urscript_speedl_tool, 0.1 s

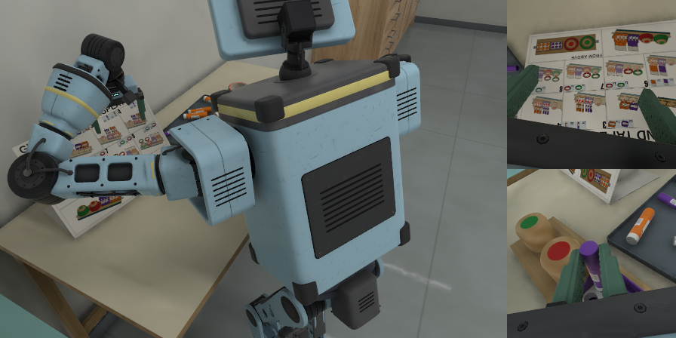R -10 700 1102, -83 39 -40, -44 1 90, 17. L -372 527 846, -11 98 16, -85 -1 -53, 110. Base. Camera 833, -2 64 77, 100 3 0

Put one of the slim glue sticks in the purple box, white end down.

speedl(in_tool([-0.008, 0.003, 0.012, 0.00, 0.00, 0.00]), a=5) # right
rq_move(223) # right
speedl(in_tool([0.000, 0.000, 0.000, 0.00, 0.00, 0.00]), a=5) # left
rq_move(0) # left
set_base([0.000, 0.000, 0.00])
